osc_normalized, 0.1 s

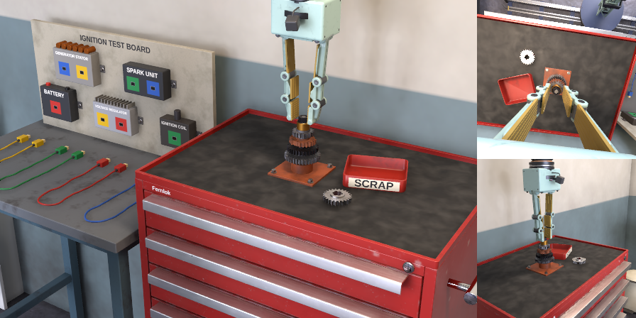R 748 -419 146, 0 0 -100, 0 100 0, 36. Camera -540 -1106 693, 76 50 -41, 55 -84 -1

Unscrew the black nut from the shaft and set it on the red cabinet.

[0.000, 0.000, 0.000, 0.000, 0.000, 0.000, 1.00]
